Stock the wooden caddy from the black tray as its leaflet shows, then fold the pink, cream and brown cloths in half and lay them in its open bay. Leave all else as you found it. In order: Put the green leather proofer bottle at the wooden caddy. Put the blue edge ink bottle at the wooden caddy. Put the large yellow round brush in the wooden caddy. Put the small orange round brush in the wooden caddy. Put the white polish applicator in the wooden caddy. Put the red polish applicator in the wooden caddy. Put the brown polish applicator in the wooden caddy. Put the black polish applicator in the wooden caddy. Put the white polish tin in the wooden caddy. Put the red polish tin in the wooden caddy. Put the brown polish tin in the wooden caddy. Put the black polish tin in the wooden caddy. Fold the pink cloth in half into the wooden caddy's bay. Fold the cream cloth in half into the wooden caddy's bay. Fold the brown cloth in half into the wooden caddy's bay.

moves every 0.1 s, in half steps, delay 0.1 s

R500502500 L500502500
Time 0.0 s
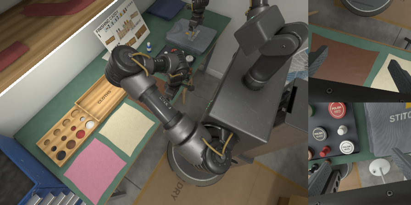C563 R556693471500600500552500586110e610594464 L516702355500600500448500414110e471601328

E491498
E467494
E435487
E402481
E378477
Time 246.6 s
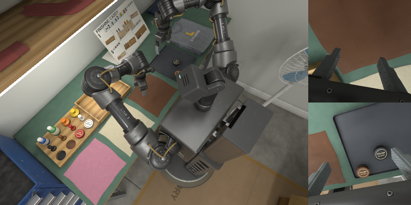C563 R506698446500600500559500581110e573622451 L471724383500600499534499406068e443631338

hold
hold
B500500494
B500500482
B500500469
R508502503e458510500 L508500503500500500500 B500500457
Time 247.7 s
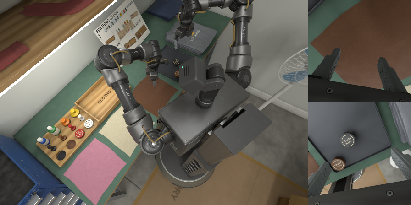C563 R546697454500600500580500561110e612624442 L495724404500600499506499400068e455630369

B500500425
B500500426
B500500431
B500500437
L502500499 B500500445
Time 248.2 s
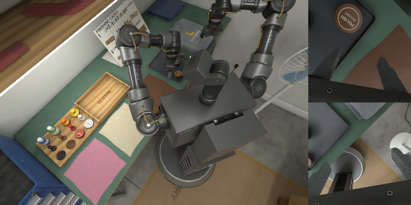C563 R585698452500600500593500537110e645624422 L522724417500600499479499402068e474630394

B500500453
R502502499 B500500465
B500500477
R499500498 L499500498 B500500490
R497500499e452474506
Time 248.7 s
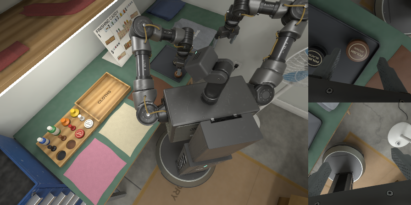C563 R601698447500600500597500526110e657624411 L534724420500600499468499405068e484630403

L499502498
hold
hold
hold
R502502496 L500512500
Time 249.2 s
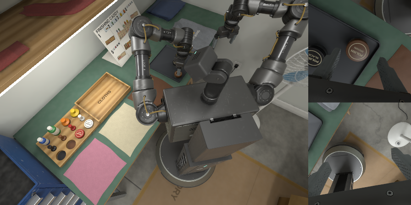C563 R600698448500600500597500526110e656622410 L534724420500600499468499405068e484630403

L497522502
R501502497 L495532503
L496536505
L499540503503500501500
L500538500
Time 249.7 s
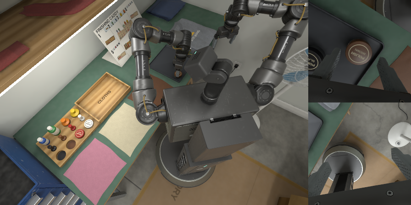C563 R600698448500600500597500526110e656622410 L532731421500600500468500405068e483635406

L502534499
L502528499
L502518499
hold
hold
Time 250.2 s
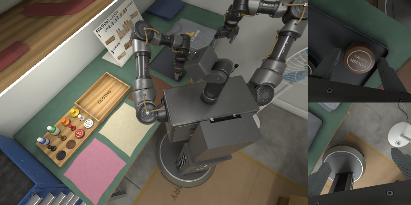C563 R600698448500600500597500526110e656622410 L532737421500600500468500405068e483639408

hold
L503500498500500500494
hold
hold
L503500501500500500494
hold
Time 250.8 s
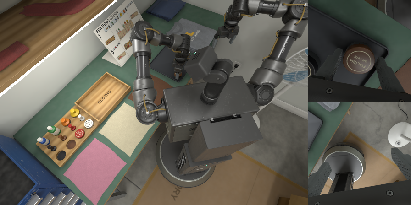C563 R600698448500600500597500526110e656622410 L532737421500600500468500405056e483639408

L502500499500500500494
hold
L503502498500500500494
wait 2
L502490499
L502476499
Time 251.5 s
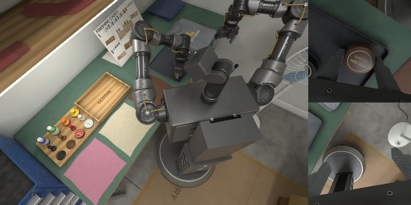C563 R600698448500600500597500526110e656622410 L532737421500600500468500405053e483639407

L499460503
L494452506
L487450513498490501500
L480454517498482501500
L480464517500480500500
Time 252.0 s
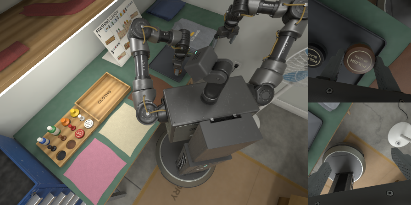C563 R600697447500600500597500526110e656622410 L530727423500600499472499404053e480632404

L482476513501484502500
L491488508
L499496503
hold
hold
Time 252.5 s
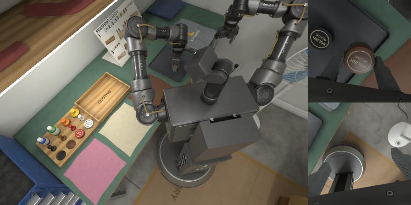C563 R600698448500600500597500526110e656622410 L527722426499600500480500402053e478630403

hold
B500500502
B500500510
B500500523
Re466522532 B500500535
